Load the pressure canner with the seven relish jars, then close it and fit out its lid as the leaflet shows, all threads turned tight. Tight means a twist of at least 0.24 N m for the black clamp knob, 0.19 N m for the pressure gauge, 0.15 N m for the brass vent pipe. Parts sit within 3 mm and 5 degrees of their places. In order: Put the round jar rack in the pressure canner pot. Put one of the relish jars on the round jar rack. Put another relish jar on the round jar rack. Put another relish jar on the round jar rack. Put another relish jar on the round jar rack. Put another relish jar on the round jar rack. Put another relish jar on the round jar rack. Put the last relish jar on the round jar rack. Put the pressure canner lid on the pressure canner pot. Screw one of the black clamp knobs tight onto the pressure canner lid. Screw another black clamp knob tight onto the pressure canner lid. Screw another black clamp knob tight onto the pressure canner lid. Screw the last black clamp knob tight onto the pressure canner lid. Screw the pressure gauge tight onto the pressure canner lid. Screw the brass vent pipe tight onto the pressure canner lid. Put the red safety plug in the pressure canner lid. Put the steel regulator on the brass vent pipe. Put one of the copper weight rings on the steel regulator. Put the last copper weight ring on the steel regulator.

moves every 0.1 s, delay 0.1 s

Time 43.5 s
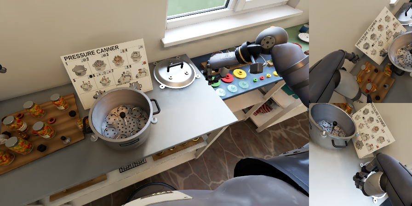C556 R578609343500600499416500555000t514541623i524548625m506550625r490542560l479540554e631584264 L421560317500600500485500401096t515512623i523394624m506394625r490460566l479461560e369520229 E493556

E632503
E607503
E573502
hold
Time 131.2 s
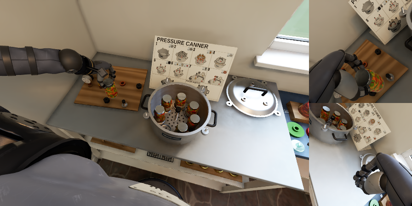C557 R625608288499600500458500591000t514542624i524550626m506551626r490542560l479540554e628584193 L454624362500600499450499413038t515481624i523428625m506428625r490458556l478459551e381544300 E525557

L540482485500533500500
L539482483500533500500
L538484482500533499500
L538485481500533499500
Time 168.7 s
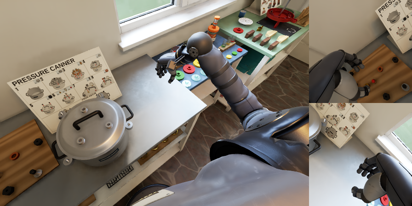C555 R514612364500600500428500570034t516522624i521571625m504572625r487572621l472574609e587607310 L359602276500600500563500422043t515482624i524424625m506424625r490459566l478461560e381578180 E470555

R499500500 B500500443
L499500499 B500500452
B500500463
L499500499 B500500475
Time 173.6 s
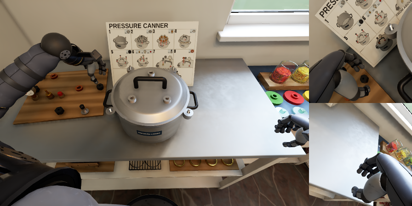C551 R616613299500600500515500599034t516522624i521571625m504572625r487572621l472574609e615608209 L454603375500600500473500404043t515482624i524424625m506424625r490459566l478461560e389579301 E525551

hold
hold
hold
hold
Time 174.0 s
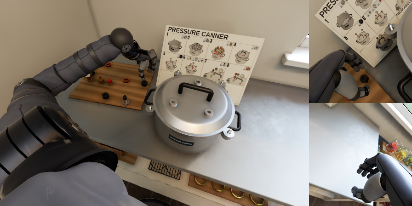C550 R631613265500600500542500591034t516522624i521571625m504572625r487572621l472574609e604608178 L495603383500600500447500415043t515482624i524424625m506424625r490459566l478461560e412580330 E541550

hold
hold
hold
L494501505500498500500
L486503512500495500500
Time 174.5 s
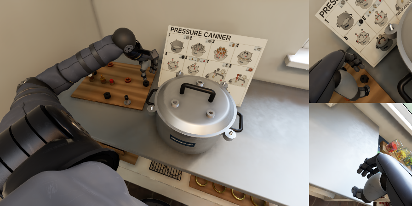C550 R631613265500600500543500590034t516522624i521571625m504572625r487572621l472574609e604608178 L496603383500600500447500415043t515482624i524424625m506424625r490459566l478461560e413580330 E541550

L475506521500492500500
L466508529500489500500
L457509535500486500500
L452510540500484500500
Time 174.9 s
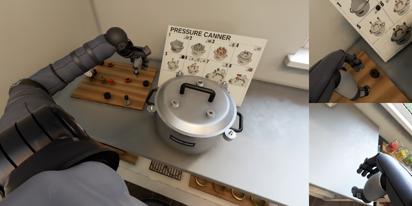C550 R631613265500600500543500590034t516522624i521571625m504572625r487572621l472574609e604608178 L481607395500600500461500408043t515482624i524424625m506424625r490459566l478461560e409579326 E541550

L450511542500483500500
L450512542500483500500
L450512542501483501500
L449511542501483501500
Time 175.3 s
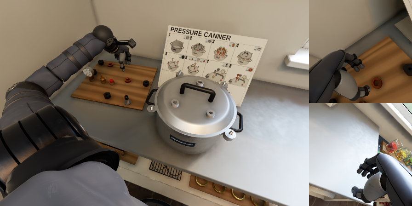C550 R631613265500600500543500590034t516522624i521571625m504572625r487572621l472574609e604608178 L460612412500600500485500401043t515482624i524424625m506424625r490459566l478461560e408580326 E541550

L449510543501484501500
L449510543501484500500
L450511543501483500500
L451511542500483501500
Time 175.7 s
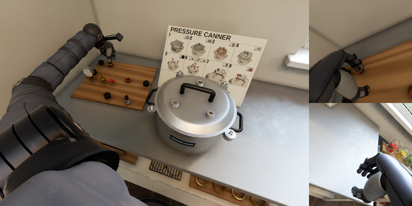C550 R631613265501600500543500590034t516522624i521571625m504572625r487572621l472574609e604608178 L438616430501600500509500400043t515482624i524424625m506424625r490459566l478461560e413579331 E541550

L456509538500485501500
L463508532501487501500
L475507522501491501500
L485506514501495501500
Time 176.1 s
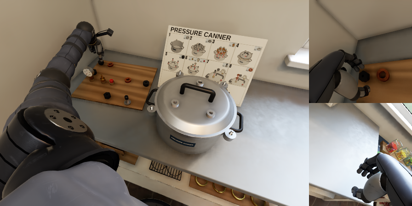C550 R631613265501600500543500590034t516522624i521571625m504572625r487572621l472574609e604608178 L423620442501600499527499404043t515482624i524424625m506424625r490459566l478461560e422578338 E541550

L493503507
L499500503501499500500
hold
hold
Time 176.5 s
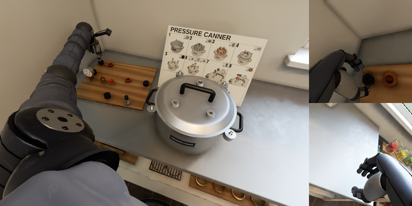C550 R631613265500600500543500590034t516522624i521571625m504572625r487572621l472574609e604608178 L420621445501600500530500404043t515482624i524424625m506424625r490459566l478461560e427576342 E541550

hold
L500500500
L500501500
L499509500
L498516500
L499520500
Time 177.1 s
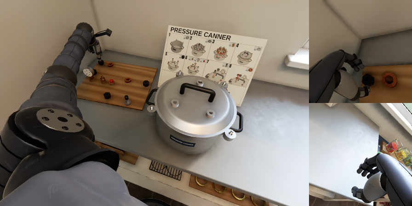C550 R631613265500600500543500590034t516522624i521571625m504572625r487572621l472574609e604608178 L420624445500600500530500404043t515482624i524424625m506424625r490459566l478461560e428577342 E541550

L499518500
L500511500
hold
hold
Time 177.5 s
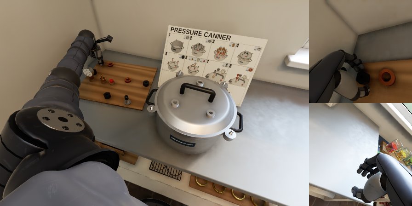C550 R631613265500600500543500590034t516522624i521571625m504572625r487572621l472574609e604608178 L420630445500600500530500404043t515482624i524424625m506424625r490459566l478461560e429579341 E541550

hold
hold
Lt500495500i500505500m500505500
hold
Lt500495500i500505500m500505500
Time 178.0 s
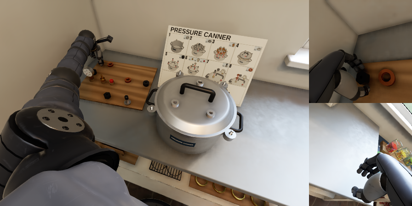C550 R631613265500600500543500590034t516522624i521571625m504572625r487572621l472574609e604608178 L420630445500600500530500404036t515479624i524428625m506427625r490459566l478461560e429579342 E541550

Lt500496500i500505500m500505500
Lt500496500i500505500m500505500
Lt500496500i500505500m500505500
Lt500499500i500501500m500501500
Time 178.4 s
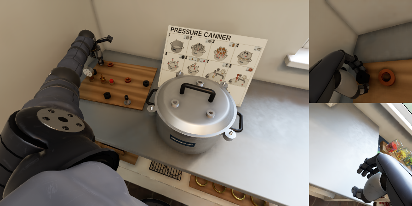C550 R631613265500600500543500590034t516522624i521571625m504572625r487572621l472574609e604608178 L420630445500600500530500404029t515477625i524433626m506432626r490459566l478461560e429579342 E541550

Lt500492498i500503499m500503498r500500499l501500499
Lt501485496i499506498m500505497r500500497l501500497
Lt502482495i499508498m500508497
L501495499r500500497l501500497
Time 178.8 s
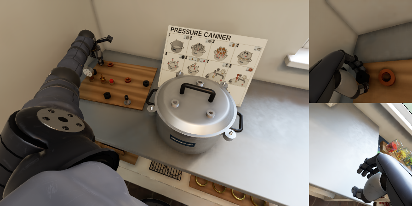C550 R631613265500600500543500590034t516522624i521571625m504572625r487572621l472574609e604608178 L420630445500600500530500404027t515475624i524433625m506432625r490459564l479461558e429579342 E541550

L503486498500501500500i499509498m500509498r500500497l501499497
L510478493500503500500t501484496m500509497
L524477484500508500500r500500497l500500498
L537478476500512500500l500500498
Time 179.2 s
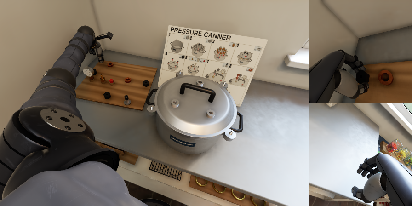C550 R631613265500600500543500590034t516522624i521571625m504572625r487572621l472574609e604608178 L423623443500600500527500404026t515474624i524433626m506432625r490460561l479460555e426579340 E541550

L547479470500515500500r500499497l500500498
L552478467499516500500
L554478466499517500500r500499498l500499498e482493489
L554477466499517499500
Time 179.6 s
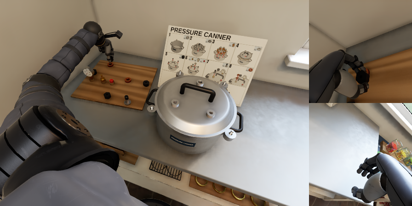C550 R631613265500600500543500590034t516522624i521571625m504572625r487572621l472574609e604608178 L443614431499600501505501400026t515474624i524434625m506433625r490459558l479460553e416579333 E541550

L553477466499517499500t502483496r500499498
L553477466499517499500
L553478466499517499500
L554478466500517499500
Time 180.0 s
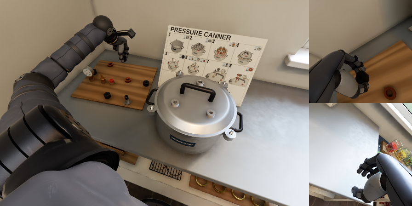C550 R631613265501600500543500590034t516522624i521571625m504572625r487572621l472574609e604608178 L468603415500600500478500403026t516474624i524434625m506433625r490458556l478459551e413576332 E541550

L554477467500517499500
L553477467499517500500
L553477467499517500500
L553477467500517499500
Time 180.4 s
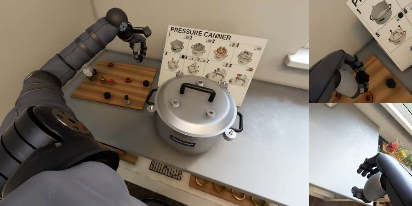C550 R631613265501600500543500590034t516522624i521571625m504572625r487572621l472574609e604608178 L488595403499600500457500410026t516474624i524434625m506433625r490458556l478459551e417577335 E541550

L553477467500517499500
L553477467499517499500
L553478467499517500500
L549479469500516500500
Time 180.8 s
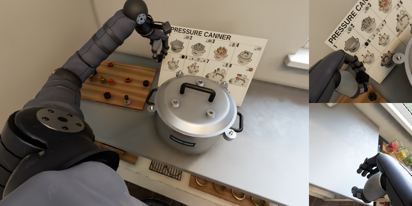C550 R631613265501600500543500590034t516522624i521571625m504572625r487572621l472574609e604608178 L510585389500600500436500423026t516474624i524434625m506433625r490458556l478459551e430580342 E541550

L543482473500513500500
L533487479500510499500
L522493486499507499500
L511498492499504500500
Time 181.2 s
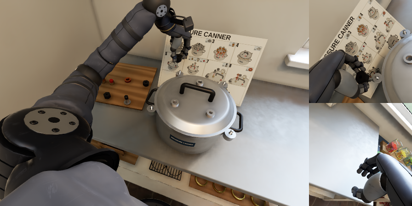C550 R631613265500600500543500590034t516522624i521571625m504572625r487572621l472574609e604608178 L528579378500600500423500436026t516474624i524434625m506433625r490458556l478459551e448580348 E541550

L504500497
L501500500500500499500
L500500500500500499500
hold
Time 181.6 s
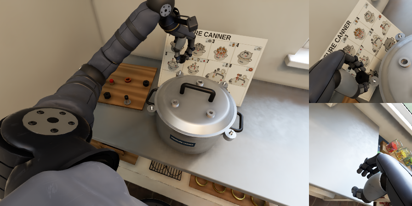C550 R631613265500600500543500590034t516522624i521571625m504572625r487572621l472574609e604608178 L529579377500600500422500437026t516474624i524434625m506433625r490458556l478459551e449580348 E541550

hold
hold
L500507500
L500514500
L500520499
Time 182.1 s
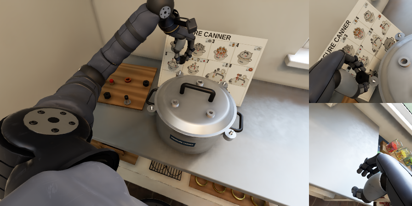C550 R631613265500600500543500590034t516522624i521571625m504572625r487572621l472574609e604608178 L529581377500600499422500437026t516474624i524434625m506433625r490458556l478459551e448580348 E541550

L501521499
L501518499
L500512499
L500509500
